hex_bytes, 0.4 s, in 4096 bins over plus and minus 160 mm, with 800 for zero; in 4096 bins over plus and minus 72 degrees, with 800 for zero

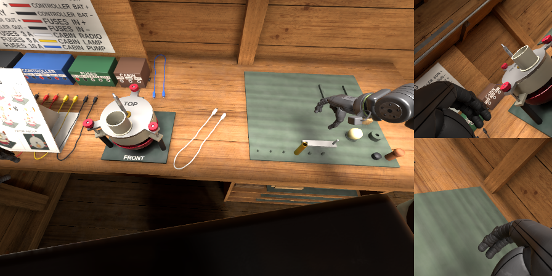R 386 478 352, -1 100 0, -27 0 96, 56, tips 13 5 104, 20 74 105, 5 74 105, -8 34 56, -17 33 50. L -478 411 154, 16 91 39, -33 42 -84, 32, tips 13 -17 105, 20 -62 105, 5 -61 105, -8 -34 56, -18 -33 50. Base. Camera 1444, 0 87 50, 100 0 0

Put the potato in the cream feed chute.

38974F9528047F89264E48008008008008008008008008008008008008008008008008008008008008009AC800800800800800800800800800800800800800800800800800800
